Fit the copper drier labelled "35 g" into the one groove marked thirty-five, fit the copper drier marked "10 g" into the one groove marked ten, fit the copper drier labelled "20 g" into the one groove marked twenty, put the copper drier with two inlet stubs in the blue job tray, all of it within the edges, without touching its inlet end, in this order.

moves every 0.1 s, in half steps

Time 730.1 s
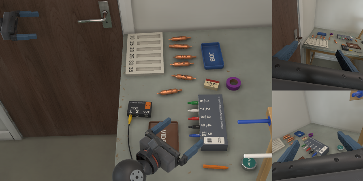C550 R512722394572514568569492428110e429754245 L379727532599512508506511401110e199725542

R498496499 L498498499
R500498515499498502500
R501498542496496505493
R502496561496494507500
R502496565496494507500
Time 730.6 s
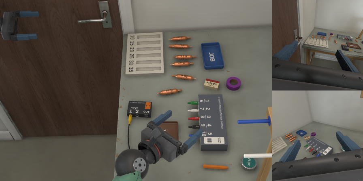C550 R513722403569518570572494431103e438749249 L379728532599513508506511401110e199725542

R502500575498492506500 L496498499
R501504592501492504496
R500512604507488504500
R498518603512484501493
R499522593516480500500
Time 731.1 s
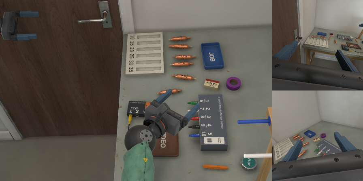C550 R514726428561516578579499438092e459734261 L379728532599513508506511401110e199725542

R498520582521474500500
R499518570520468502500e537486537 L497496497
R499518556518466501494e526504532
R500514546518464503500
R497514541515464504500
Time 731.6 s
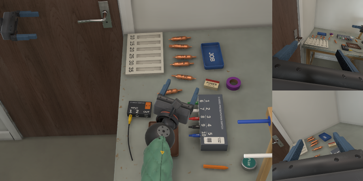C550 R515731445536503593593510464086e467733270 L379727531599513508506511401110e199725542

R498512537513462504500
R499512533513462504494
R500512531511464505500
R500510531509468507500
R500508531505474505500e529502545
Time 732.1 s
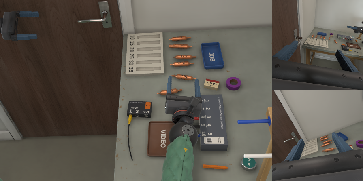C550 R516735455507494600598516494080e473735278 L379727531599513508506511401110e199725542

R498508531498478506500e529498545
R498506531495480505495e529492544
R500502529492482506500e529488544
R500502531490484507500e529490545
R500500531484486506500e527490545
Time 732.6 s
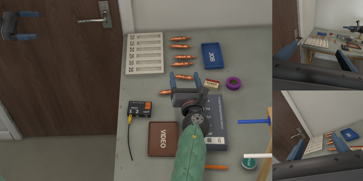C550 R516737463490501599597522510075e480733288 L379727531599513508506511401110e199725542

R498500529482490505495e525486542
R499500527479494507500e525476538
R498500522479498507500
R497498520478500504500
R497500518478502504496
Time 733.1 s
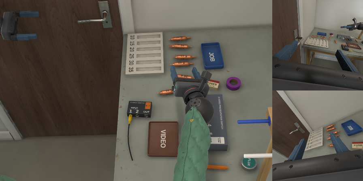C550 R517738470486518597595530509066e485725295 L379727531599513508506511401110e199725542

R497500518480504505500
R498502516482508505500
R498502516482508505500
R498502516482508503496
R499504518482510503500
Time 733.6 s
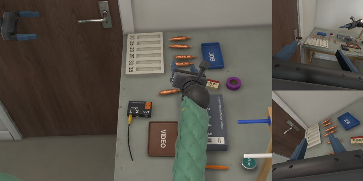C550 R517740475491533594594534497062e488718300 L379727531599513508506511401110e199725542

R500506523484512504500
R501506525484512504500
R501506525484512504495
R501508527484514506500
R500510529484516506500 L496498499
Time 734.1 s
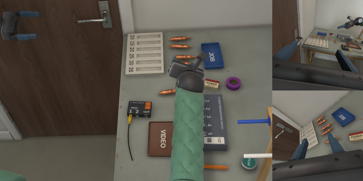C550 R518743482499546589591537481057e492714308 L379727531599513508506511401110e199725542

R504510530484518504500
R503510532484518504495
R505512535484520504500
R504514537484522504500
R504516538484526504500
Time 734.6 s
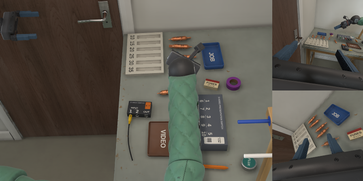C550 R520747491513558580584537460052e495713320 L379728532599513508506511401110e199725542

R503518542482528503494
R505520543482532503500
R507520541483534501500e512502589
R507522541481536501500
R505520541483534501494
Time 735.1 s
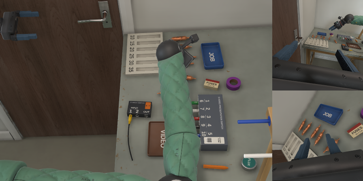C550 R522753502532571563567530432040e499714339 L379728532599513508506511401110e199725542

R505524541484536500500
R504524537484536500500
R505524535485536500500
R505524535485536500495
R503524532485536500500e490506601
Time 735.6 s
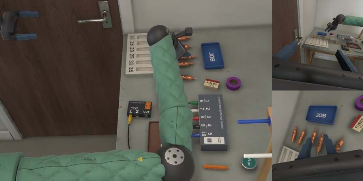C550 R524760513549578539541519411035e499716361 L378728532599513508506511401110e199725542

R503526532485536500500e487502606
R504526530486536498500
R502524530486536498495
R501522525487532501500
R503518519490526499500
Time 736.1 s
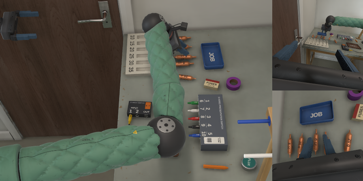C550 R525767521557581513511508401030e495716385 L378728532599512508506511401110e199725542

R502514515490524499500
R501512513492522500500
R501512513492520500500
R501514511492518500500
R500508508496514499500
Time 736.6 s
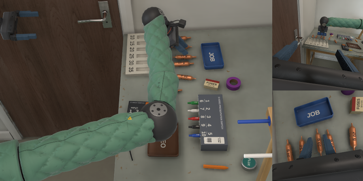C550 R525772525558581496493500400030e491717399 L378728532599512508506511401110e199725542

hold
hold
hold
hold
hold
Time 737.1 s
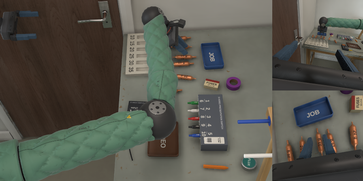C550 R525772525558581495491500400030e490718401 L378727532599512508506511401110e199725542

R501496496
hold
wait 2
R505510497
R509524496499500502500
R514532496
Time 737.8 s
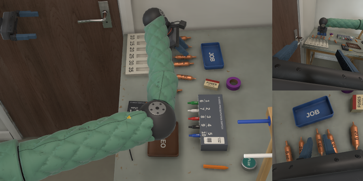C550 R526774525558581495491500400030e490719401 L378728532599512508506511401110e199725542

R514532496
R509528496
R505518495
R503506497
hold
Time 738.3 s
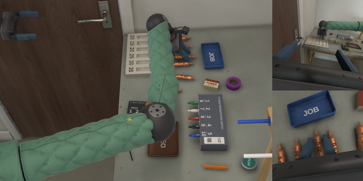C550 R529781525558582495491500400030e489722401 L378728532599512508506511401110e199725542

hold
R501496498500500500470
hold
hold
hold
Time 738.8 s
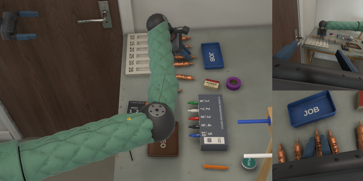C550 R529781525558582495491500400018e489722401 L378728532599512508506511401110e199725542

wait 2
R499478496
R495456495
R477440487
R450442478500498500500
R426462469500496500500e507490481
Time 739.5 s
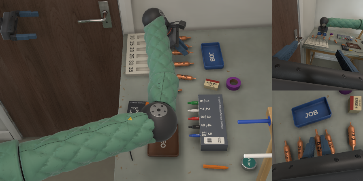C550 R524771523558581495492500400018e491718398 L378728532599512507506511401110e199725542

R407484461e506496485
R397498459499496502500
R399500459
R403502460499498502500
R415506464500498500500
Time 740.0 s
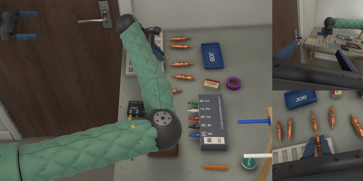C550 R498769514558581498496500400018e493718391 L378728532599512507506511401110e199725542

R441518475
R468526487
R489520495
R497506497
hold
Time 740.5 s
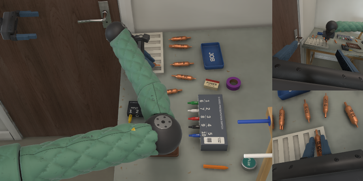C550 R490774511558581498496500400018e493721390 L378728532599512507506511401110e199725542

R499496496500498500500
hold
hold
R501498498500500494500
R501498498499500487500
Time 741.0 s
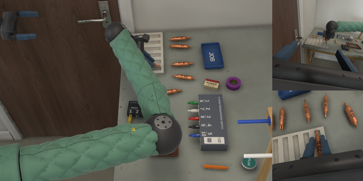C550 R490774510559580498497500400018e493721390 L378728532599512508506511401110e199725542

R499496498500500479500
R499498498501500475500e494478527
R499510498501500482500e494470529
R501520498500500492500e493488523
R501524496e493508517
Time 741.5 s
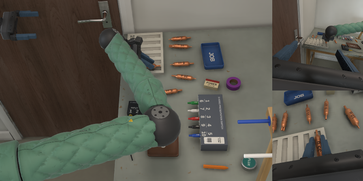C550 R490776511571570498497500400018e492716394 L378727532599512507506511401110e199725542

R499518496500498500510e494514513
R499508498500498500508e494510513
Re494508513
hold
hold
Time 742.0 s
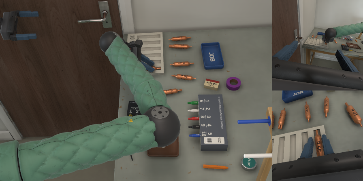C550 R490779511571570498498500400026e492717394 L378728532599512508506511401110e199725542

hold
R501482496
R504466493500500500504
R510452478500498506500
R520454460500496515500
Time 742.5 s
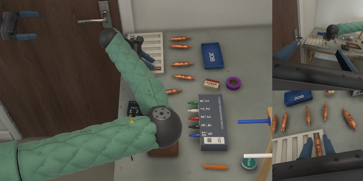C550 R491772508569572499499500400030e493715391 L378728532599512507506511401110e199725542

R534470439500494523500
R542494425498492529504e522498408
R546508417500492531500e519500403
R547510415499492533500
R540508424500492531500
